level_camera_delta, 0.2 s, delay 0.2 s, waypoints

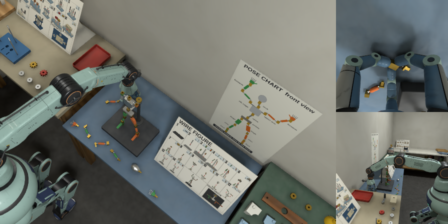R -73 1532 841, 0 100 0, 41 0 -91, 11, tips 0 -12 132, 13 7 133, -12 6 133. Base. Camera 2192, 8 89 44, 100 -9 0

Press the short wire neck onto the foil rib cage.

R500500500499500500489t500508494i486493490m515493490 B500501500
